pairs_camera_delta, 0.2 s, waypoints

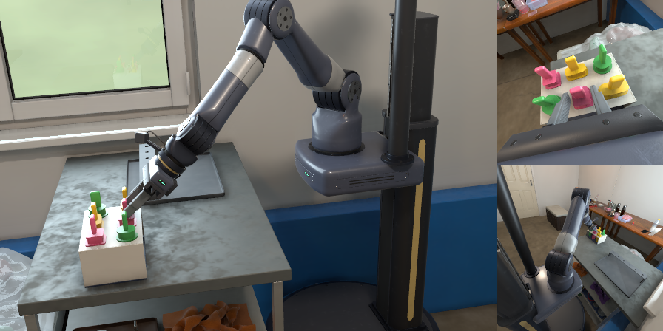R -268 93 1305, -69 71 12, -19 -35 92, 41. Base. Camera 683, -4 -93 -36

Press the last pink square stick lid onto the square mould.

position x=+17 y=-18 z=-3 | base forward=+0 left=+0 turn_left=+0.0
